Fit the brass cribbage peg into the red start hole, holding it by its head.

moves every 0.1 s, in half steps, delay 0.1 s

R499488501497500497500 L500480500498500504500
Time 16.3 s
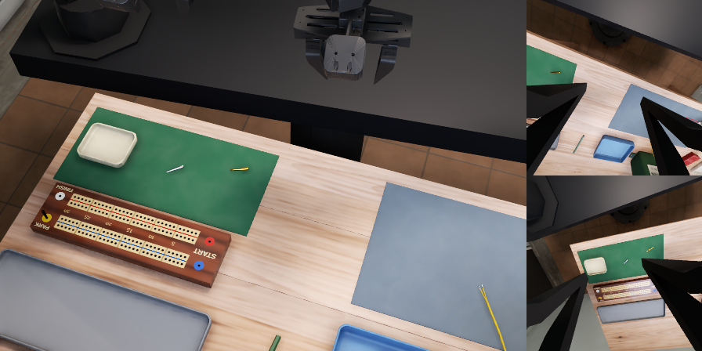C556 R458662428499600501597501475066 L524679411501600500597499475066

L493484498501494507500
L482492495504484510492
L465500491509468513500
L445508488513450518495
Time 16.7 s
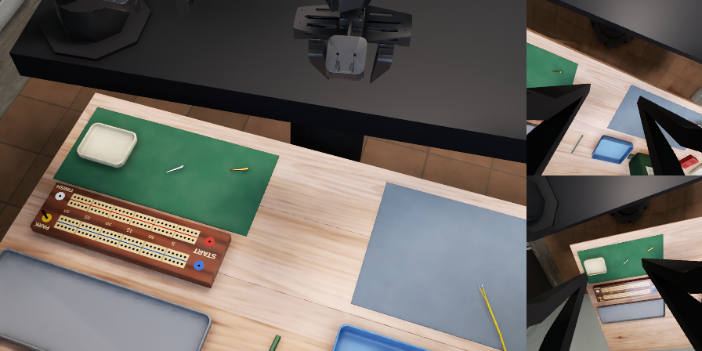C556 R458662428499600501597501475066 L522680411499600502598501482058

L434514487518436519500
L427516485520428522494
L427520485523426522500
L430526486523426522494
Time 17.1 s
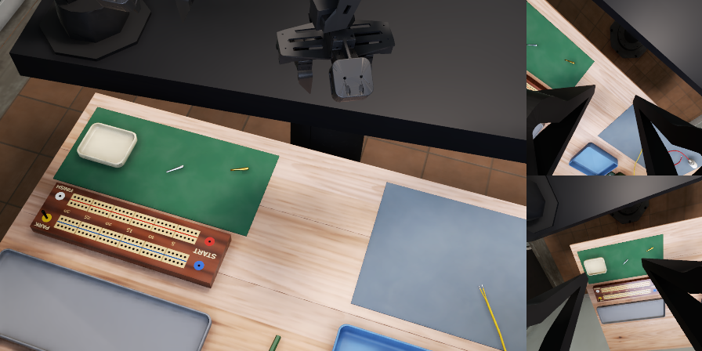C556 R458662428499600501597501475066 L512684410488599510598510519047

L431528484523424522500
L431528484523424522495
L434534484523424519500
L437536484523424519494
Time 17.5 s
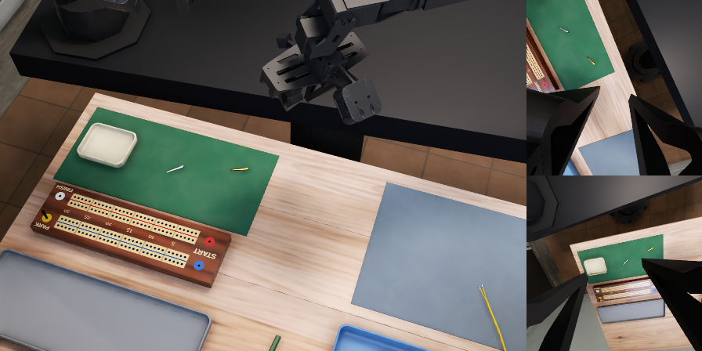C556 R458662428499600501597501475066 L503688408474596514583515554036

L440538487523424519500
L441540492522426521495
L444544492522426521500
L447548492520426522494
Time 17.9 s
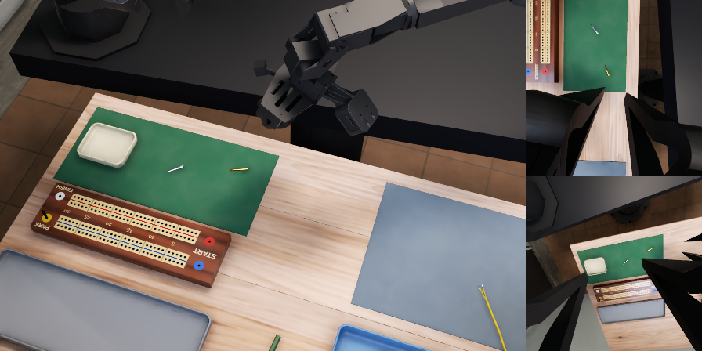C556 R458662428499600501597501475066 L493696405458590510547512588025

L452552492520428522500
L459554491519430521497
L468554494516440518500
L476548498512454513500
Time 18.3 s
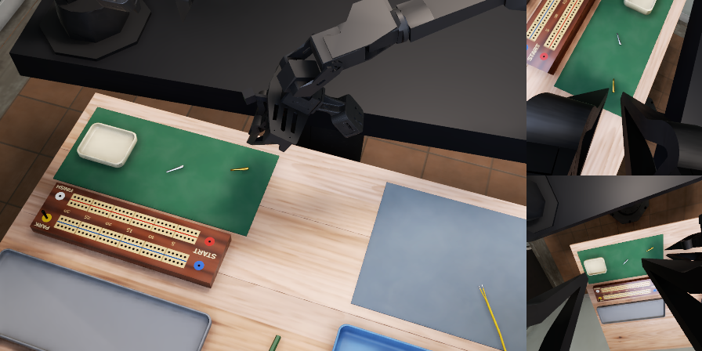C556 R458662428499600501597501475066 L486705404447585501508504600016

L483540502508472509500
L491528502
L496516504501494504500
hold
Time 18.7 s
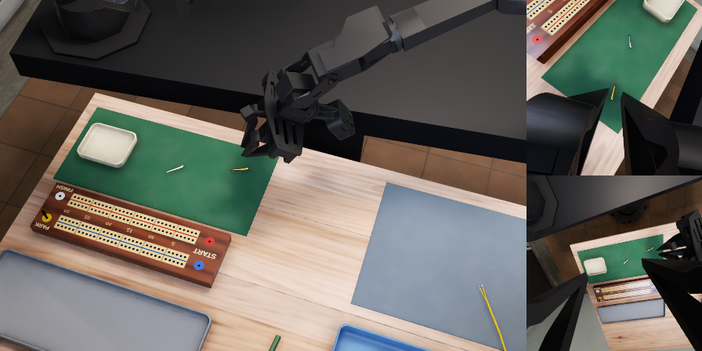C556 R458662428499600501597501475066 L484712404444583498496500600016

hold
hold
L499494501
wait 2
L499494501
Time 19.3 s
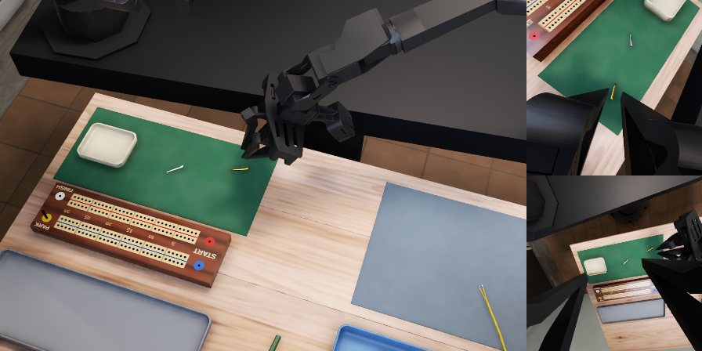C556 R458662428499600501597501475066 L484712404444583497495500600016

L496506498500500503500
L494522497501500504500
L496536496501500507500
L499542496
L499534496
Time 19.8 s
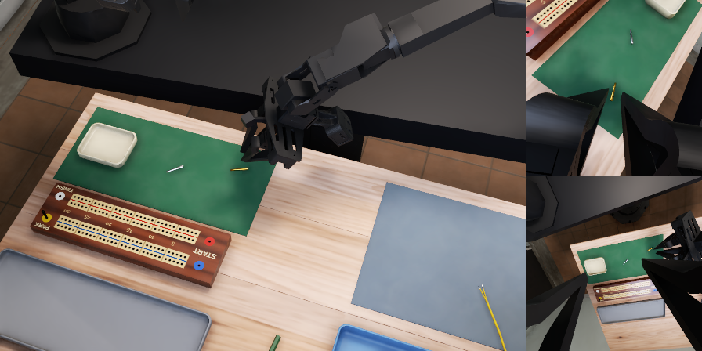C556 R458662428499600501597501475066 L484717404442582498496500600016

L499524496
hold
L499502496
hold
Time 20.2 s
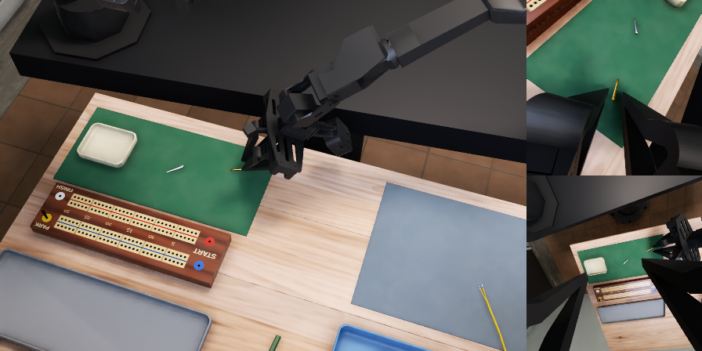C556 R458662428499600501597501475066 L484721404442581498495499600016

hold
hold
L496494498500500503500
L494494500
L494498500
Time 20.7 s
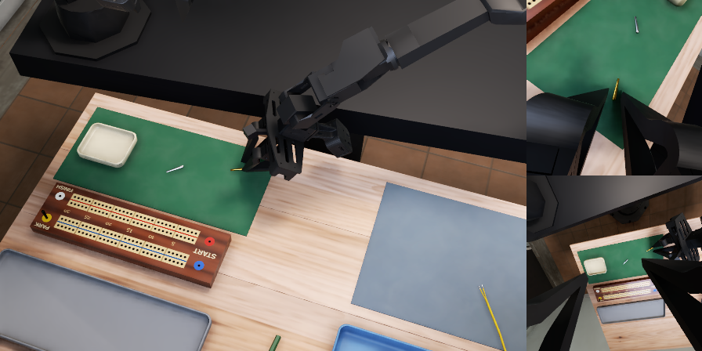C556 R458662428499600501597501475066 L484722404442581498495499600016

L494500500
L494498500500500503500
L496498501
hold
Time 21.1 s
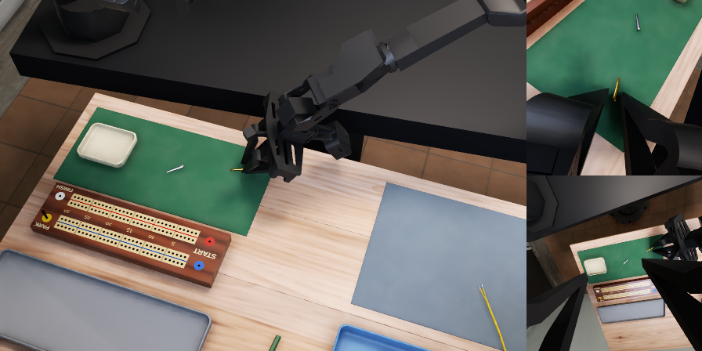C556 R458662428499600501597501475066 L484723404442581498495499600016

hold
hold
L496492501500500503484
hold
hold
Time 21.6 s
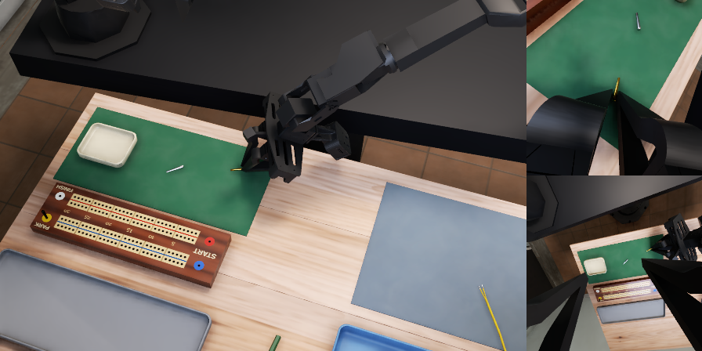C556 R458662428499600501597501475066 L484723404442581498495499600003

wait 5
L494464497498500504508
L492440494497502508500
L490424495490508507500
L488412492481516506500
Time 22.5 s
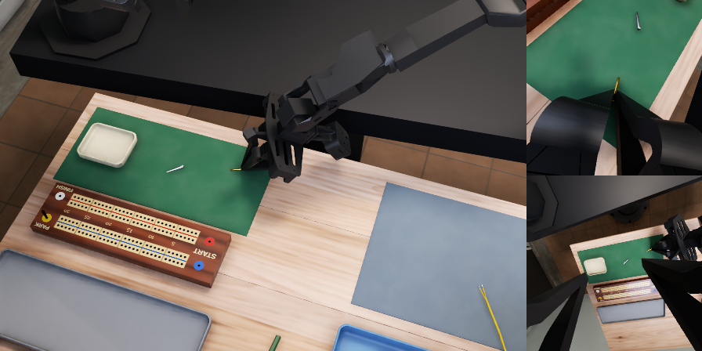C556 R458662428499600501597501475066 L484723404442582498496499600004

L485410487469530499500
L484414482459542494500
L483422475451550488500
L483436467445554485500
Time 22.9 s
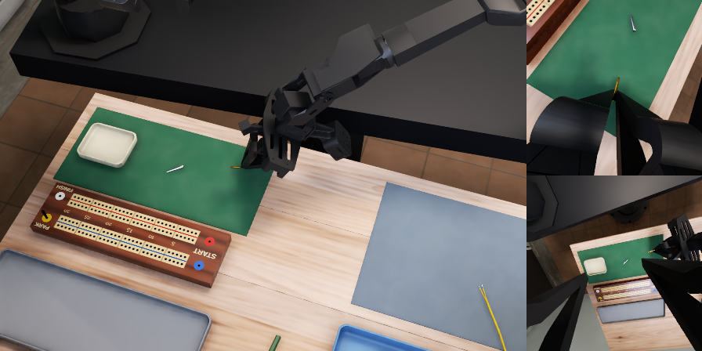C556 R458662428500600501597501475066 L483718402447584495512513598004

L483450461444556481500
L483456458444556481500
L482454457444556481500
L481454455444556483500
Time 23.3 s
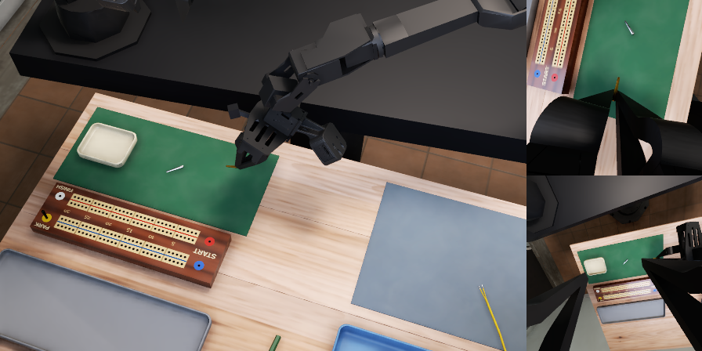C556 R458662428500600501597501475066 L482712396454587485544537582004

L478456455444556483500
L478458455444556483500
L476462456443556482500
L476464456443556482500
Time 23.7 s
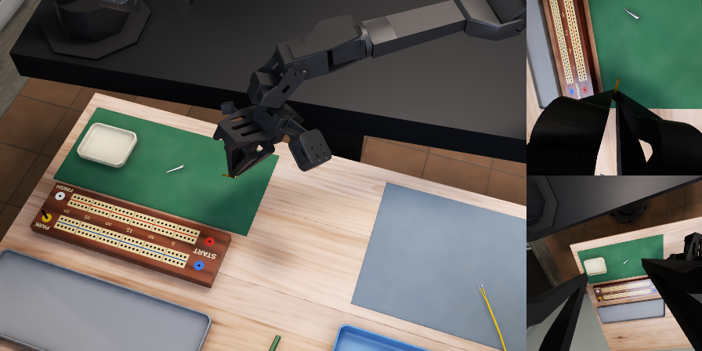C556 R458662428500600501597501475066 L480708389457586473570550550004

L475466455444556483500
L474468454444556483500
L478474452444556483500
L481480452443554482500
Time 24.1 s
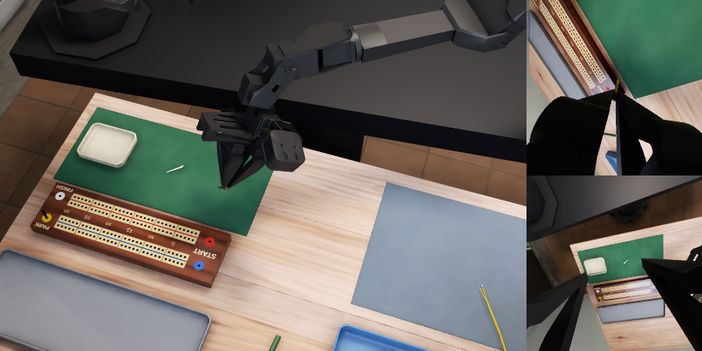C556 R458662428500600501597501475066 L477706382457582462586549510004

L482482454444554483500
L482482457444556483500
L483474458443556485500
L485460460441556486500
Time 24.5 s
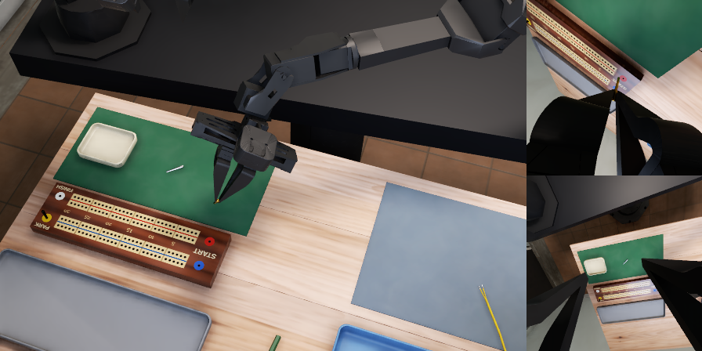C556 R458662428500600501597501475066 L474706376453574453588536469004

L485446463442554490500
L485436465445550493500
L486448472456540497500
L488462478466530498500
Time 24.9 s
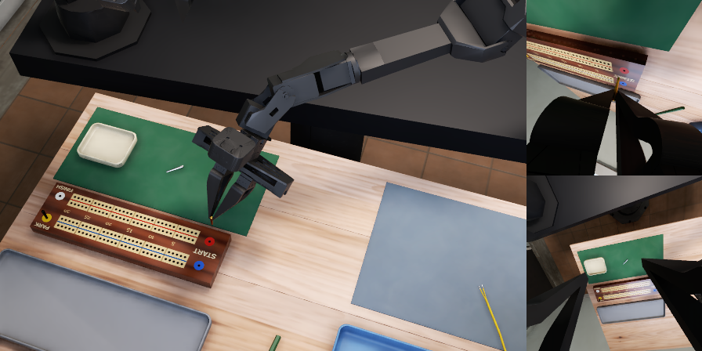C556 R458662428500600501597501475066 L472710371447567448577512437004

L492476485479518500500
L496486490489510502500
L499488493
L499486496497502503500
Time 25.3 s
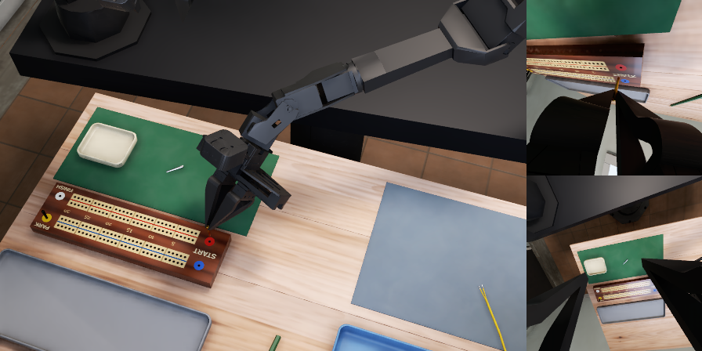C556 R458662428500600501597501475066 L471711369443563447570504429004

hold
hold
hold
L499486499498500504490
L497494500
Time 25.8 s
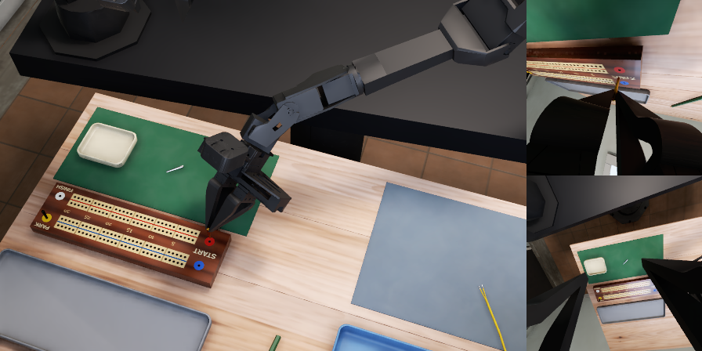C556 R458662428500600501597501475066 L471712369443563447570503428004

L496496501497500506500
L496496501
hold
L496492504497502503500
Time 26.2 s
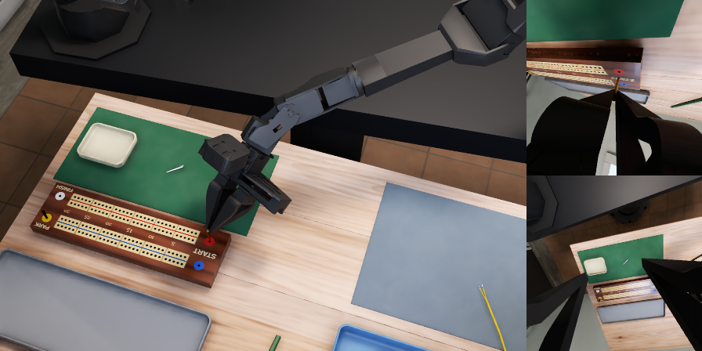C556 R458662428500600501597501475066 L471713369442562446570504429003

hold
hold
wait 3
L496488501
L493490501
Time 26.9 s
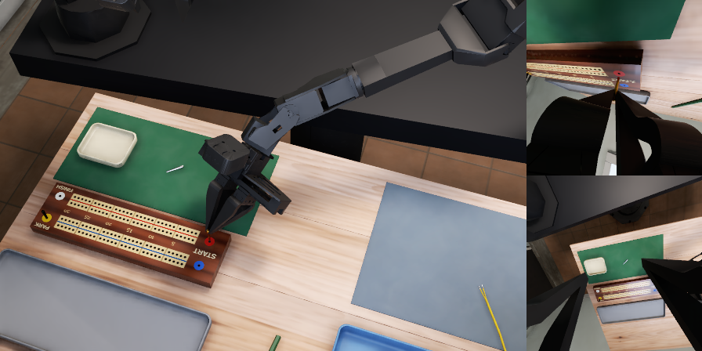C556 R458662428500600501597501475066 L471713369442561446570503429003

L493492501
L493492501500502503500
L493490501
L493492501500502503500
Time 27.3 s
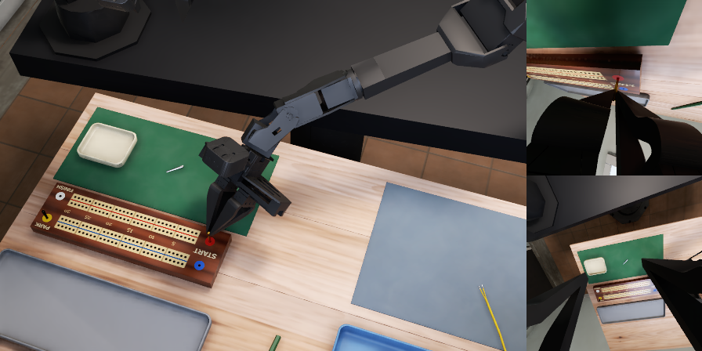C556 R458662428500600501597501475066 L471715369443562447570503428003

L493492501
hold
hold
hold
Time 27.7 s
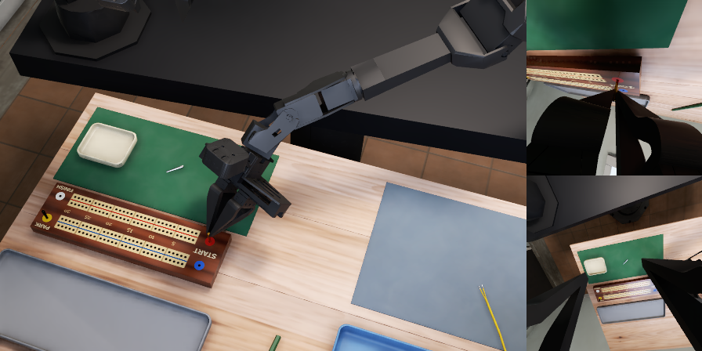C556 R458662428500600501597501475066 L471716369443562447570503428003

hold
L493458501497500508500
L496442501494502511500
L500474503497500506500
L505512506500500497500
L510528505503498494500
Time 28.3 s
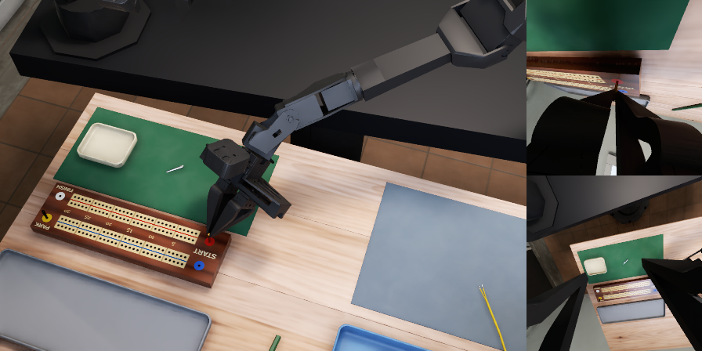C556 R458662428500600501597501475066 L471716369442561446569503428003

L513538505503498492500
L513538505
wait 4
L504494502501498501500
L500462497498500507500
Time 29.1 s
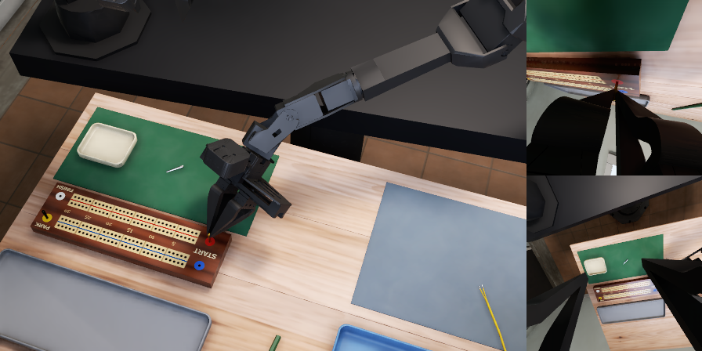C556 R458662428500600501597501475066 L471716369442561446569502428003

L503484497500500503500
L507518499503498497500
L511534501505498493500
L514544501505496490500
L516546499
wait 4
L507512496503498497500
L500484494500500500500
L497480494500500503500
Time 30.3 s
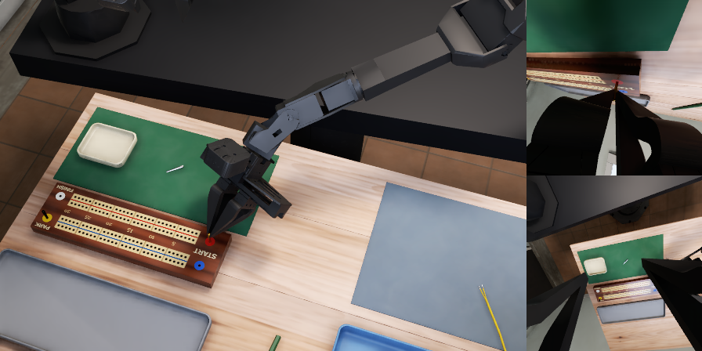C556 R458662428500600501597501475066 L471716369442561446569502428003

L499486496
L504504496500498500500
L511522498503496494500
L513534499505496490500
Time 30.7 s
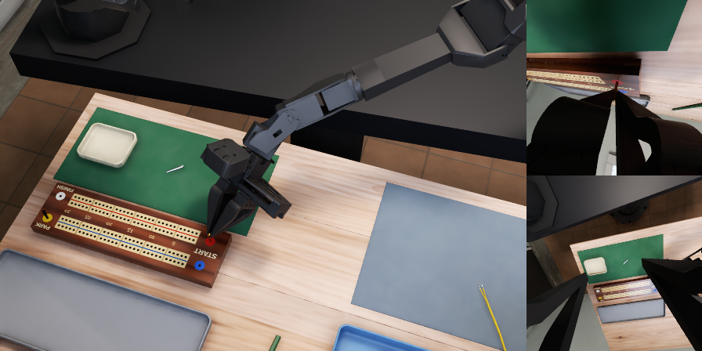C556 R458662428500600501597501475066 L471716369442561446569502428003

L514536498508496488500
L511518501503496494500
L508498503498498504500
L508512500499498501500
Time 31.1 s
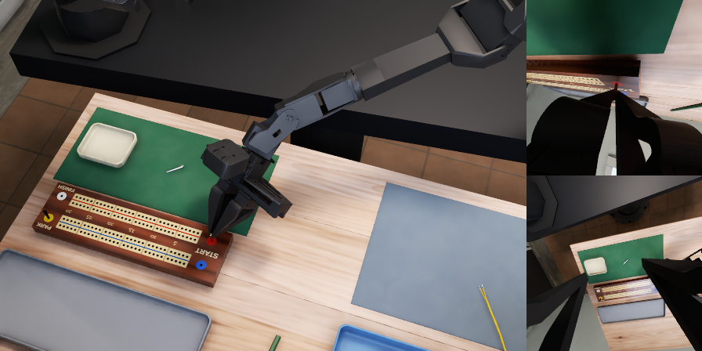C556 R458662428500600501597501475066 L472717369443562446570501428003

L510534499503498494500
L511538498505498490500
hold
hold
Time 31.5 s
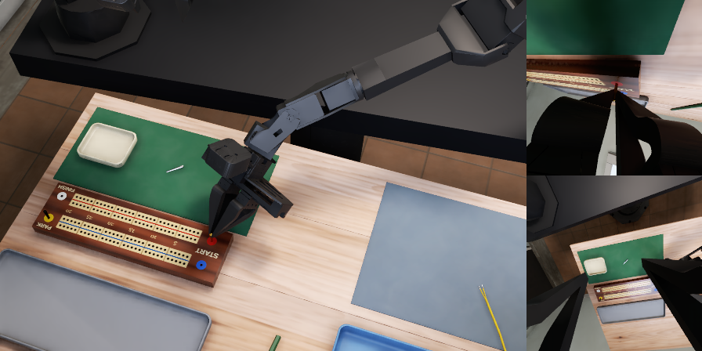C556 R458662428500600501597501475066 L472717369443561446570501428003

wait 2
L502490496500498500500
L494448497497500508500
L490426495497500511500
L487412495495500513500
L487410495
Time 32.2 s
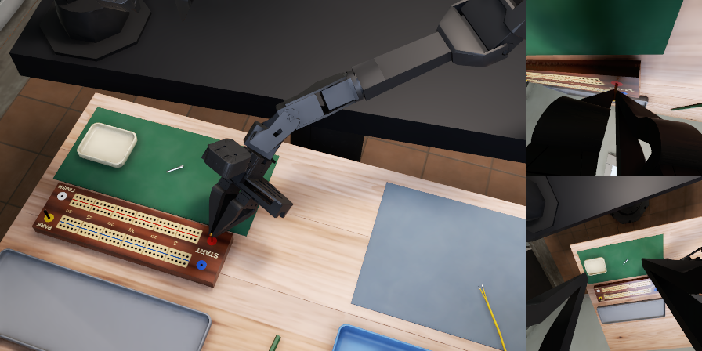C556 R458662428500600501597501475066 L472717369443562446570501428003

L487412495495500515500
hold
hold
hold
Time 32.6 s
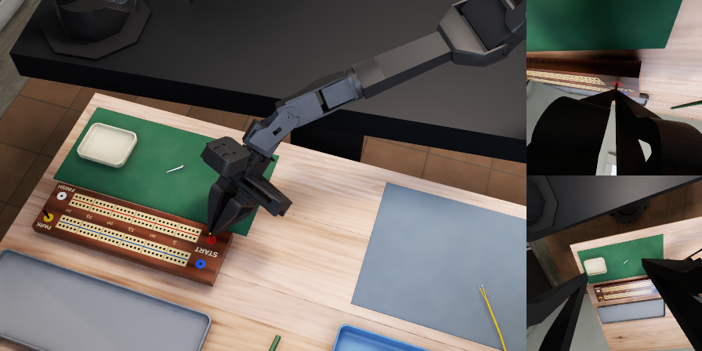C556 R458662428500600501597501475066 L472715369443561446570502428003

L496456498497500508500
L501486499500500503500
L501492499499500501500
L500484497497500503520
L497478497
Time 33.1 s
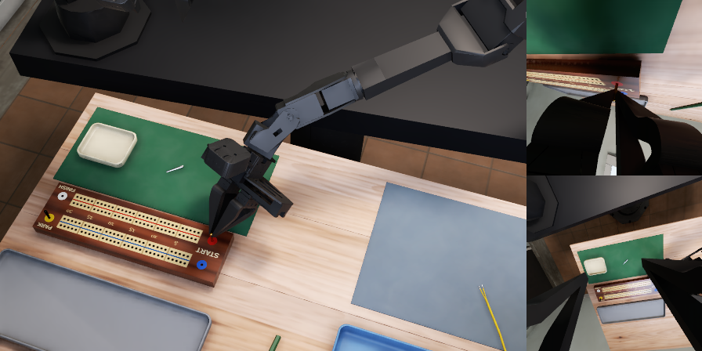C556 R458662428500600501597501475066 L472717369443562446570501429012

L496470498497502506521
L497444506498502507500
L501412513497502508512
L509384522
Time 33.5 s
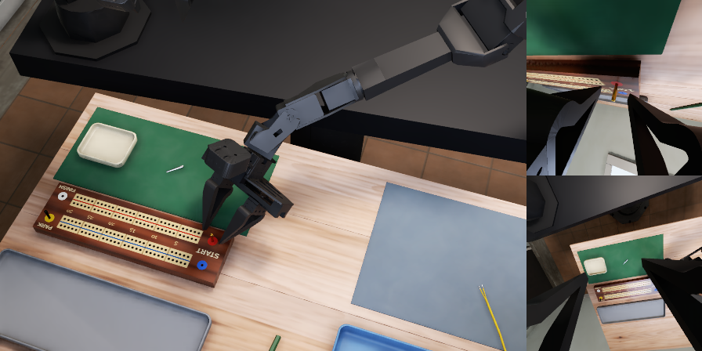C556 R458662428500600501597501475066 L473718369444563446570501428045

L517352528495500513511
L524334532
L530336532497500514510
L531350528
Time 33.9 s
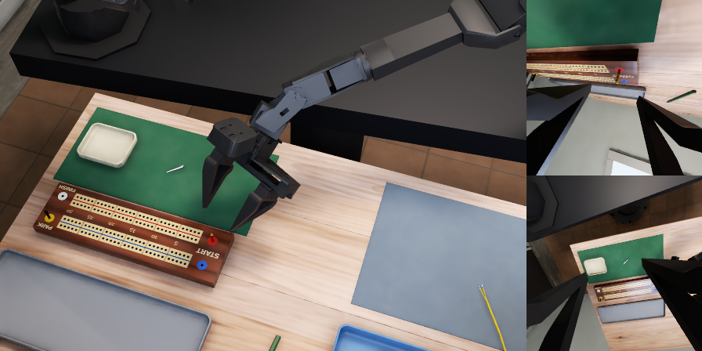C556 R458662428500600501597501475066 L476706374444562446570501428066

L530364524
L526380520
L518396516
L512410513
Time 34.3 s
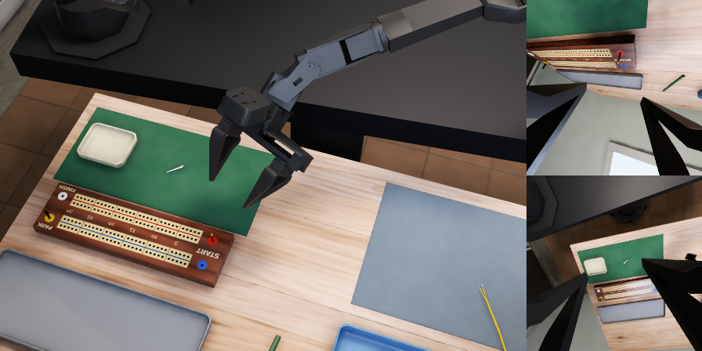C556 R458662428500600501597501475066 L480697376443562446570501428066

hold
hold
hold
hold
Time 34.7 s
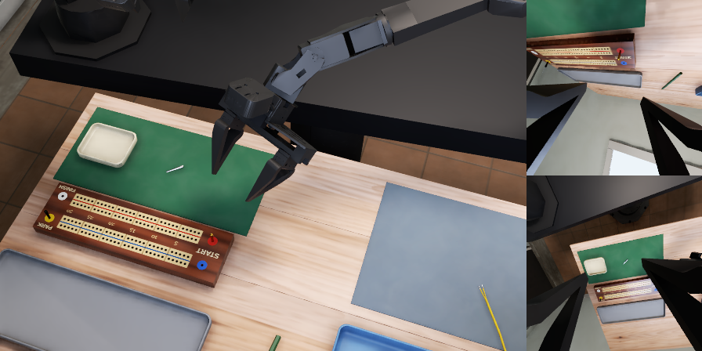C556 R458662428500600501597501475066 L480696377444562446570501428066

L503430503
hold
hold
hold
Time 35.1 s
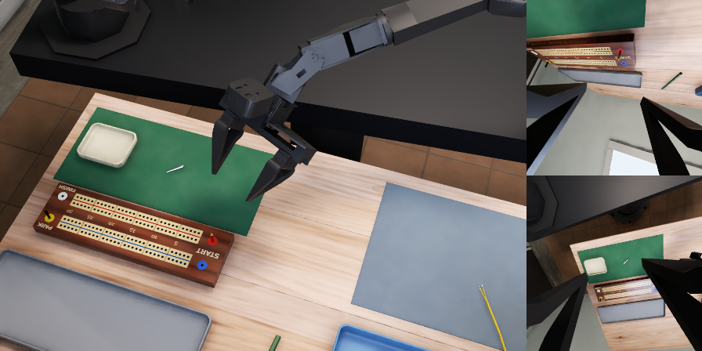C556 R458662428500600501597501475066 L480696377444562446570501428066

hold
hold
hold
hold
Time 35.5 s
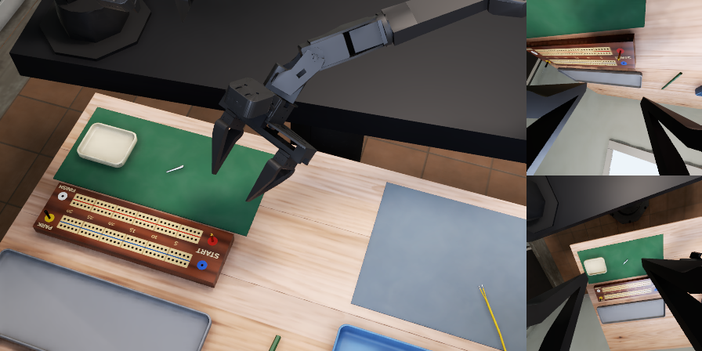C556 R458662428500600501597501475066 L480696377444562446570501428066

done
